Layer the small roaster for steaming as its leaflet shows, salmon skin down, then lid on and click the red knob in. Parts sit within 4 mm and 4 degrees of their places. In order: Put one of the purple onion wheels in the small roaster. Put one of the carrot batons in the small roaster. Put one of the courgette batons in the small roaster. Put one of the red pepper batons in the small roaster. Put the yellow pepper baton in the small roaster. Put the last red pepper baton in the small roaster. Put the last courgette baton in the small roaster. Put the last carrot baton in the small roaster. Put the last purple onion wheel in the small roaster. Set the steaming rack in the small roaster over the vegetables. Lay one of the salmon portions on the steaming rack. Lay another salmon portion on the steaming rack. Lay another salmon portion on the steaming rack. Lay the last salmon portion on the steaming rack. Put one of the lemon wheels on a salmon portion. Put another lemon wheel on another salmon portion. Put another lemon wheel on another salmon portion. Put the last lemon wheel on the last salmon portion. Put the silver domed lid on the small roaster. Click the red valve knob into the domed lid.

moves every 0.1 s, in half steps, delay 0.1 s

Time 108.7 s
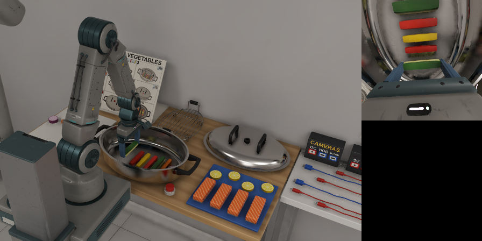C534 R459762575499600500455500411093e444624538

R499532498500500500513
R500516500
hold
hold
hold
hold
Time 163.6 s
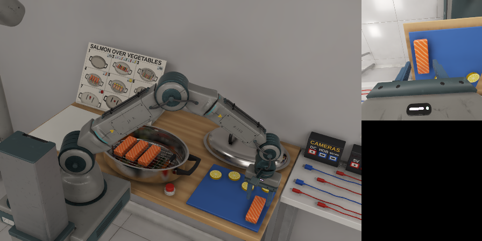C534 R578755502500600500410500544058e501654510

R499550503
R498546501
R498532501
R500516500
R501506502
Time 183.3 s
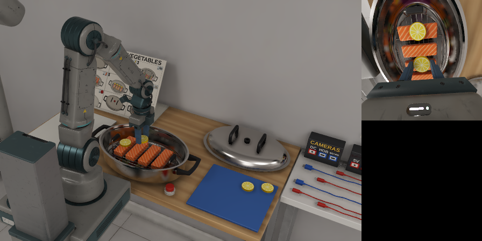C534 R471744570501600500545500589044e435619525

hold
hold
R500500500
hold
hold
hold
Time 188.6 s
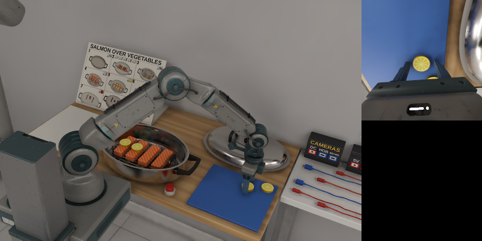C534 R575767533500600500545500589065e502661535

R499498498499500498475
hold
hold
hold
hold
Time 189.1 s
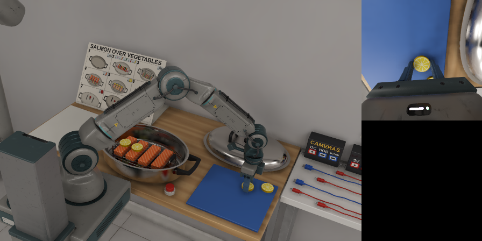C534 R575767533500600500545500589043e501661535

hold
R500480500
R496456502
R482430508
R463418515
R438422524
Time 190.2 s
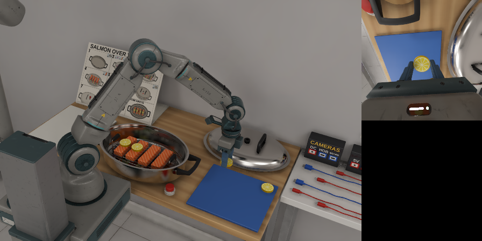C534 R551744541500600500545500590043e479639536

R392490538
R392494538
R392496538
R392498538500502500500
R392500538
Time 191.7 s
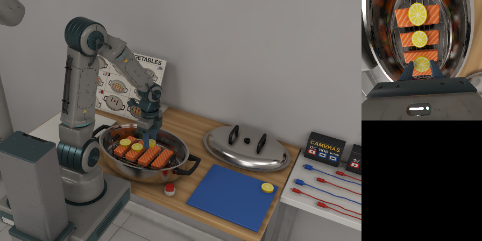C534 R480744565500600500545500589043e438620525

hold
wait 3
R501516497
R501532497
R501542497
R501542497
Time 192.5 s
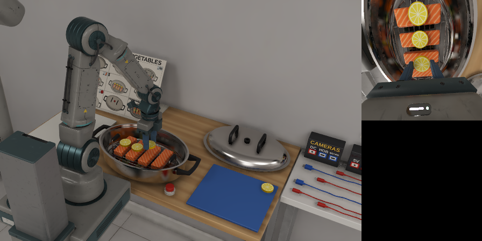C534 R480747565500600500545500589043e439621528

R499536498
R500526500499500498513
R500512500
R499504498500500500500
R500500500
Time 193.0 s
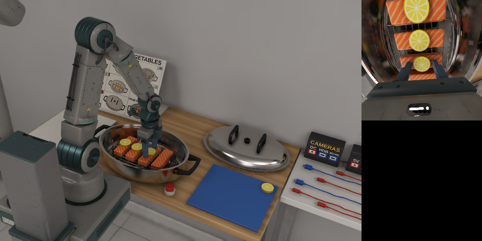C534 R480755564501600499545501589056e442623535

hold
hold
hold
R504480498
R514460496
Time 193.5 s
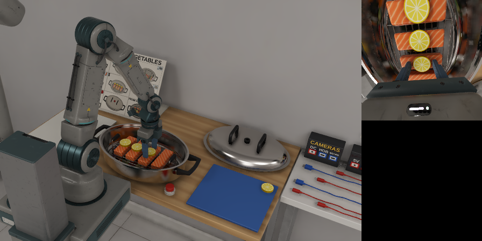C534 R480755564500600499545501589056e443623535

R544452486
R577458476
R601470471
R608478468500500500503
R610486467
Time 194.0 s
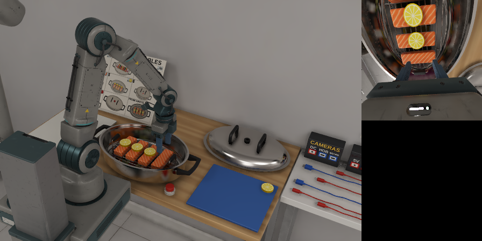C534 R497745560500600500545500589058e444622530

R612490466
R612494466e566524514
R614496465
R614498465
R612500466502500499503
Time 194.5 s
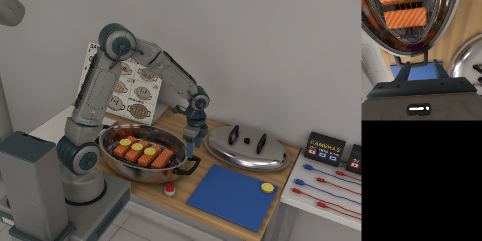C534 R526742552500600499545500589059e459627534

R610500467
R612502466
R612504466
R612508466
R612510466
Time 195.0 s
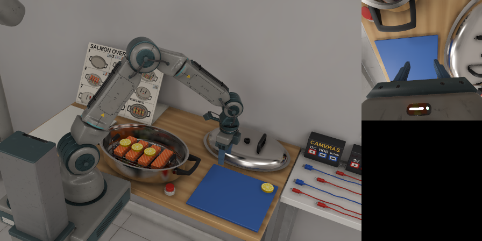C534 R554743544500600500545500589062e478638536

R612514466
R610518467500498500500
R608526466
R600538469
R589550474
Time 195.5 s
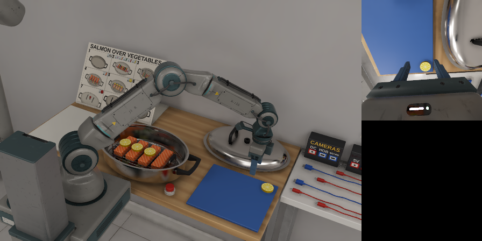C534 R582747535499600500545500589062e499656533

R561554483
R533548491
R512528497
hold
R500502500
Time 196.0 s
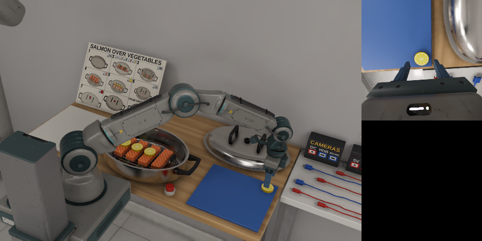C534 R594758532500600500545500589062e510673530

hold
hold
hold
R497518499
R497536499
R498546501500502500500
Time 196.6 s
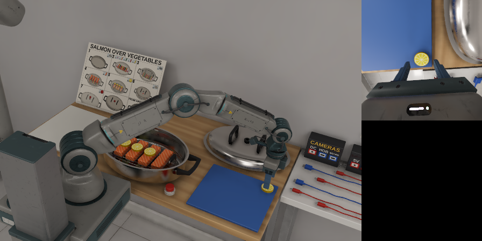C534 R593760532500600500545500589062e510673530

R500538500
R500522500
hold
R500502500
R500500500500500500478
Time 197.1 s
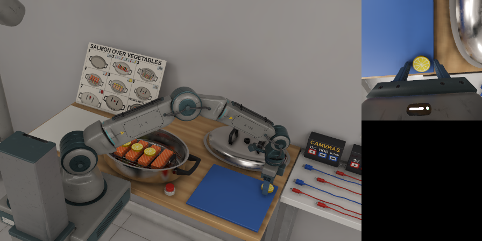C534 R594767532500600500546500589062e512677530

hold
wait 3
R498500501500500500496
hold
hold
hold
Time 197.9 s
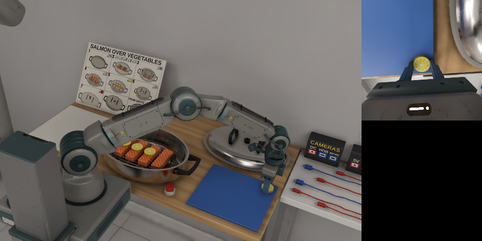C534 R594767532500600500546500589043e512677530

R500478500
R496454500
R478428506
R457418511
R432420520
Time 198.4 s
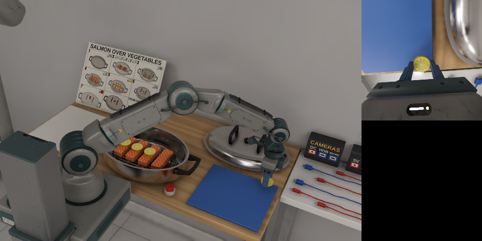C534 R591757533500600500545500589043e509671530

R412436523
R396454528
R391466530
R389476531
R386484530
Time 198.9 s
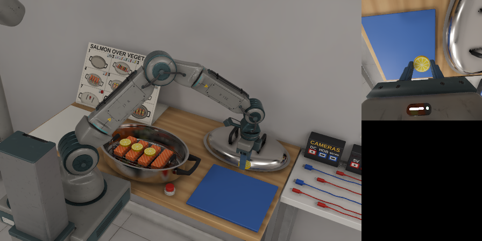C534 R567744539501600500545499589043e491648534

R386492530
R386494530
R387498532
R387498532
R386500530
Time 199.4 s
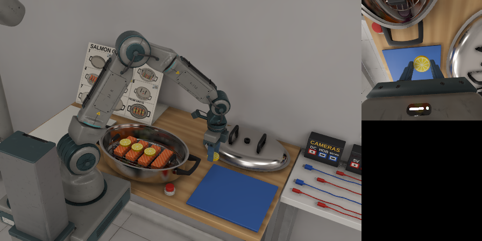C534 R538742547500600500545500589043e470633535

R386500530
R386502530
R389502531
R391504530
R396506528
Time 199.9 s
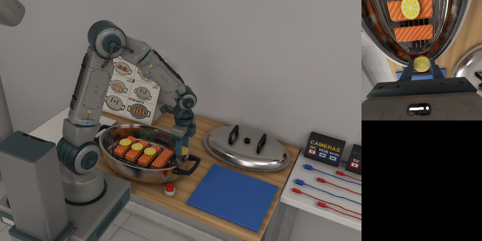C534 R509742554500600500545500589043e452624531

R418508522
R441510516
R469508510500498500500
hold
hold
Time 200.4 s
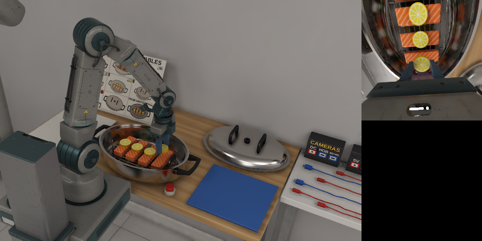C534 R493745558501600500545500589043e443621527

hold
hold
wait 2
R500514500500502500500
R500530500
R500540500
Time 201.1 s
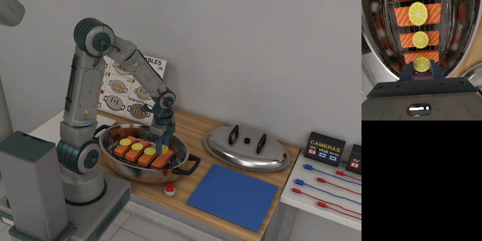C534 R493746558500600500545500589043e443621527

R500538500
R500532500
R500524500500500500513
R500512500
R500504500
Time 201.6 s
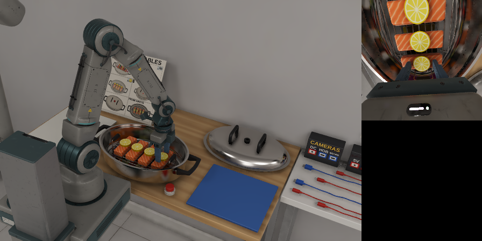C534 R493754558500600500545500589056e448624534

hold
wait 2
R502480499
R508458503
R532442512500494500500
R561442523500486500497
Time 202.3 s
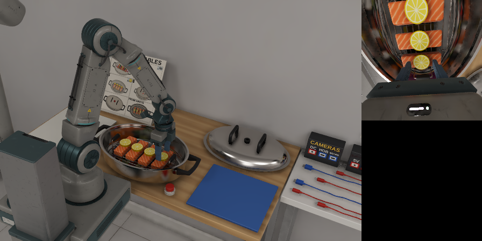C534 R494751558500600500545500589056e447623532

R587458533501468502500
R601478537501454502500
R608492539500444500500
R610498542500442500495
R609502540502442499500
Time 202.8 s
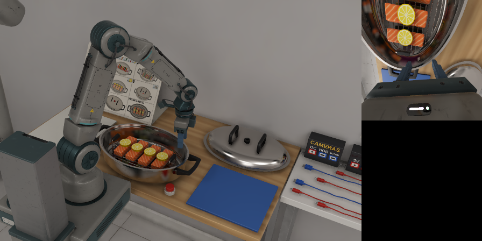C534 R514741566500600500517500599053e455626536

R609502540502440499500
R609502540502440499500
R609500540502440499496
R609502540502440499500
R609502540500440500500
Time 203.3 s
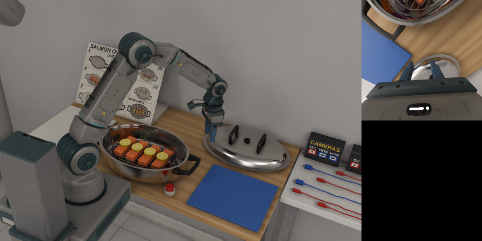C534 R542742577499600500465499594044e474639544

R608504543500440500500
R608504543501442497500
R606504539501444497500
R598506536502448499500
R579512532502458499500
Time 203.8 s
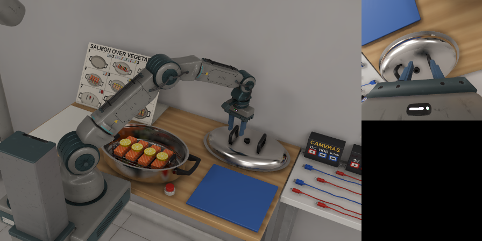C534 R569742588499600500423500564044e495660548

R557514523502470499500
R530508513
hold
R501500502499500498500
hold
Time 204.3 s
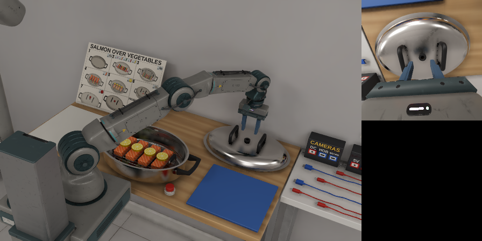C534 R582744593499600500411499545044e505680550

hold
hold
hold
R498516501
R497536503502500499500
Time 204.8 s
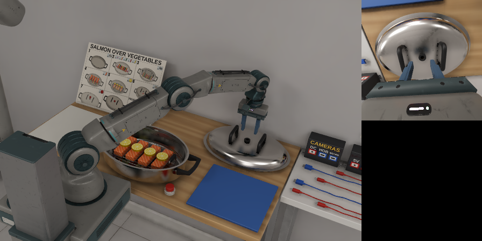C534 R581744593500600500411500545044e505679551

R497550503
R498552501
R498544501
R498530501
R500514500
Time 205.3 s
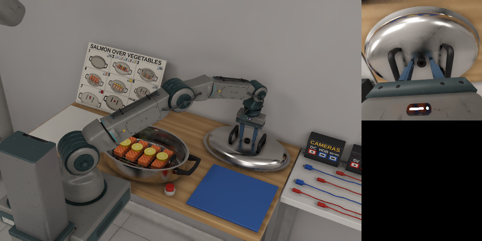C534 R581756593500600501411500545044e505681551

hold
hold
R500502500500500500468
hold
hold
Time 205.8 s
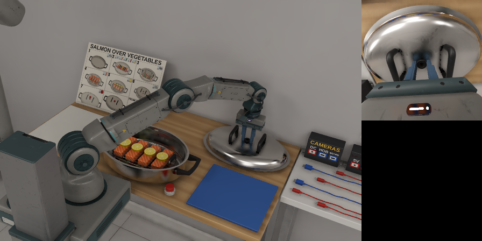C534 R581757593500600501411500545026e505682551

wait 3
R498482501
R496458500
R486424498
R470402492
R443404486
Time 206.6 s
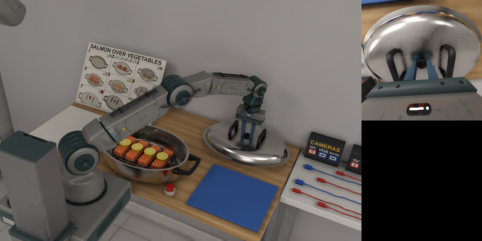C534 R579748593500600501411499545026e504678551

R421418481
R403438476
R398452474
R393464472
R391472473
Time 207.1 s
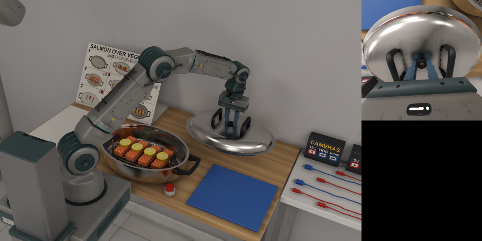C534 R558732587501600501411500545026e488650545

R388478472
R390482471
R391486473
R389490474
R389494474
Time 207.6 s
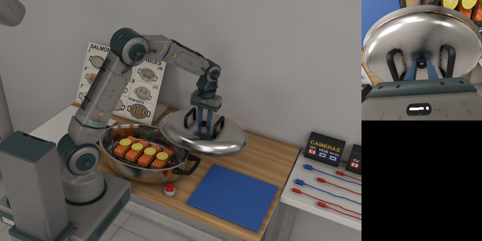C534 R530729580501600501411500545026e467632536

R388494472
R388494472
R389494474498500501500
R393494474
R401494475
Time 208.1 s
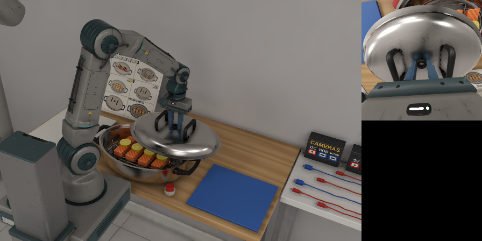C534 R502729573501600500411501545026e448622526

R420496479
R443496486
R471496494
hold
hold
